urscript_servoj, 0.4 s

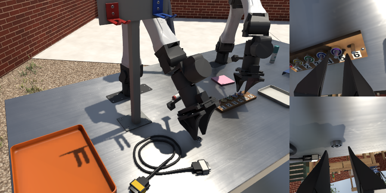R joints 4 1 136 0 90 0, 431 -277 824, 68 4 -73, -7 100 -1, 38. L joints 40 22 97 47 89 0, 350 57 837, 18 -16 -97, 64 77 -1, 29. Camera 765 -709 1276, -70 49 -52, 57 82 0
servoj([0.0637, 0.0176, 2.3677, 0.0012, 1.5721, -0.0086]) # right
rq_move(126) # right
servoj([0.6922, 0.3820, 1.6899, 0.8241, 1.5594, 0.0032]) # left
rq_move(157) # left

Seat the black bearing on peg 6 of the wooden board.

servoj([0.0632, 0.0445, 2.3917, -0.0531, 1.5654, -0.0124]) # right
rq_move(218) # right
servoj([0.5283, 0.3590, 1.5432, 0.9856, 1.5586, -0.0037]) # left
rq_move(114) # left
